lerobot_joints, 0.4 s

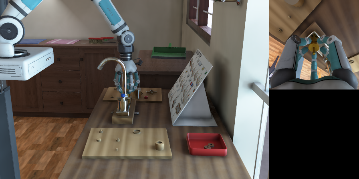R joints -25 37 110 0 33 119, 515 212 895, 0 0 -100, -7 -100 0, 40, tips 0 -27 147, 26 -8 147, 16 22 146, -17 23 147, -27 -8 147. Torso joints 737. Base. Camera 678 -1242 1352, -8 95 -30, 100 8 0
{"j1.pos": -25.0, "j2.pos": 36.8, "j3.pos": 109.6, "j4.pos": 0.0, "j5.pos": 33.4, "j6.pos": 119.1, "grip.pos": 25, "thumb_x.pos": 0.0, "thumb_y.pos": -27.0, "thumb_z.pos": 146.8, "index_x.pos": 26.0, "index_y.pos": -8.1, "index_z.pos": 146.7, "middle_x.pos": 16.1, "middle_y.pos": 22.3, "middle_z.pos": 146.4, "ring_x.pos": -17.1, "ring_y.pos": 23.3, "ring_z.pos": 146.5, "little_x.pos": -26.6, "little_y.pos": -8.1, "little_z.pos": 146.9, "t1.pos": 736.5, "forward.pos": 0.0, "left.pos": 0.0, "turn_left.pos": 0.0}

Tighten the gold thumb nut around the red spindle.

{"j1.pos": -25.0, "j2.pos": 36.9, "j3.pos": 109.4, "j4.pos": -0.1, "j5.pos": 33.6, "j6.pos": 70.6, "grip.pos": 25, "thumb_x.pos": 0.0, "thumb_y.pos": -27.9, "thumb_z.pos": 147.3, "index_x.pos": 25.6, "index_y.pos": -8.1, "index_z.pos": 146.4, "middle_x.pos": 15.7, "middle_y.pos": 22.2, "middle_z.pos": 146.4, "ring_x.pos": -16.3, "ring_y.pos": 22.1, "ring_z.pos": 147.2, "little_x.pos": -26.3, "little_y.pos": -8.0, "little_z.pos": 147.0, "t1.pos": 736.5, "forward.pos": 0.2, "left.pos": 0.0, "turn_left.pos": 0.0}
